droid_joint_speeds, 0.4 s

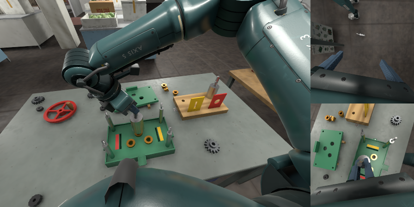R joints 118 -2 -111 96 -76 91 -29, 400 1 997, 22 -39 -89, -87 -50 0, 13. L joints 93 129 -114 62 100 -87 7, -60 692 832, -9 -29 -95, -96 26 1, 110. Torso joints 372. Base. Head -12 45. Camera 110 -16 1302, 70 -14 -70, -20 -98 0

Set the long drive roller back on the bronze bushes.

[-0.03, 0.00, -0.02, 0.00, -0.02, -0.03, 0.01, 1.00, 0.00, 0.00, 0.00, 0.00, 0.00, 0.00, 0.00, 0.00, 0.000, 0.000, 0.000, 0.000, 0.00, 0.00]
